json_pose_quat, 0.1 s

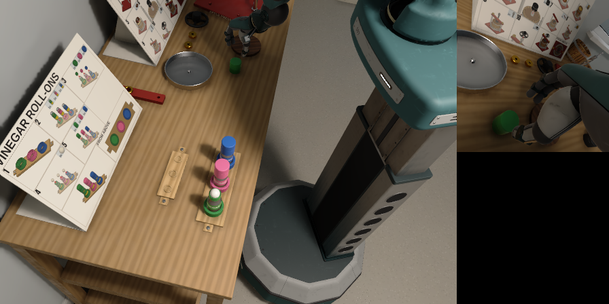R 267 -421 103, 0 1 -100, 41 -91 -1, 51, tips 15 14 124, 24 80 126, 7 80 125. Base. Camera 577 514 987, -18 -52 -84, -97 22 8
{"arm": {"position": [0.267, -0.421, 0.103], "rotation": [0.003, -0.978, -0.208, -0.001], "gripper": 0.051, "thumb": [0.015, 0.014, 0.124], "index": [0.024, 0.080, 0.126], "middle": [0.007, 0.080, 0.125]}, "base": [0.000, 0.000, 0.000]}

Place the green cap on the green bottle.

{"arm": {"position": [0.266, -0.421, 0.100], "rotation": [0.001, -0.978, -0.209, -0.001]}}
